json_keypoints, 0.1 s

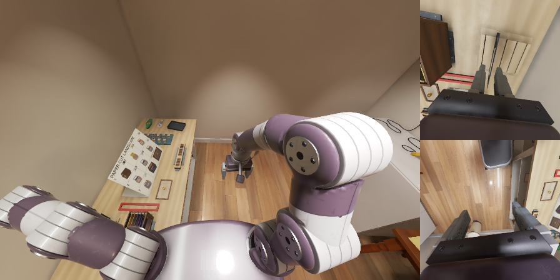R 322 -134 427, 0 0 -100, 0 100 0, 94. L 223 604 152, 0 -1 -100, 11 99 -1, 23. Base. Camera 20 -2 991, 68 -4 -73, -6 -100 0
{"right": {"points": [322.1, -133.9, 546.6, 322.0, -190.9, 426.6, 322.0, -76.9, 426.6]}, "left": {"points": [223.4, 604.8, 272.4, 225.7, 624.8, 152.2, 221.1, 582.4, 152.6]}, "base": [0.0, 0.0, 0.000]}

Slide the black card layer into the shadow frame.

{"right": {"points": [322.4, -134.3, 546.4, 322.3, -191.4, 426.5, 322.3, -77.4, 426.4]}, "left": {"points": [224.5, 612.9, 250.1, 226.9, 633.9, 130.0, 222.2, 591.4, 130.1]}, "base": [0.0, 0.1, 0.000]}
